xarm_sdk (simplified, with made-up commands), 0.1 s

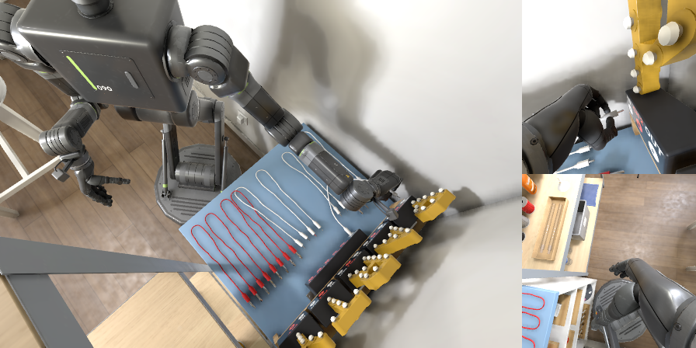R 263 -88 122, 4 69 -72, 53 -62 -57, 96, tips 15 -12 123, 21 106 124, 4 106 125, -13 107 122, -28 104 102. L 142 821 101, 0 53 -85, 77 -54 -34, 1, tips 19 -35 106, 19 -56 108, 7 -45 63, -10 -43 56, -22 -42 51. Base. Camera 449 380 940, -35 -1 -94, -11 99 3
right.set_servo_cartesian([263.1, -87.8, 121.6, -141.3, -23.0, 23.0])
right.set_gripper_position(850)
right.move_thumb(15.0, -12.1, 123.1)
right.move_index(21.1, 105.7, 124.2)
right.move_middle(4.0, 106.4, 125.3)
right.move_ring(-12.5, 106.7, 121.6)
right.move_little(-28.2, 104.4, 102.2)
left.set_servo_cartesian([142.1, 821.5, 101.4, -158.3, -24.2, 45.3])
left.set_gripper_position(9)
left.move_thumb(18.6, -34.8, 106.0)
left.move_index(18.6, -56.5, 107.5)
left.move_middle(6.6, -45.1, 62.8)
left.move_ring(-10.4, -43.0, 56.0)
left.move_little(-22.0, -42.0, 50.9)
base.move(0.0, 0.0, 0.0)

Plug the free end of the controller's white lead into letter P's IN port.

right.set_servo_cartesian([263.2, -87.9, 121.6, -141.3, -23.0, 23.0])
right.move_thumb(14.9, -12.0, 123.1)
right.move_index(21.1, 105.6, 124.3)
right.move_middle(3.9, 106.3, 125.3)
right.move_ring(-12.6, 106.7, 121.6)
right.move_little(-28.2, 104.3, 102.2)
left.set_servo_cartesian([147.1, 826.5, 102.2, -157.9, -23.6, 42.8])
left.set_gripper_position(0)
left.move_thumb(19.0, -39.8, 104.2)
left.move_index(19.4, -52.4, 105.4)
left.move_middle(6.6, -45.2, 62.8)
left.move_ring(-10.6, -43.3, 55.9)
left.move_little(-21.5, -41.8, 50.6)
base.move(0.1, 0.0, 0.0)
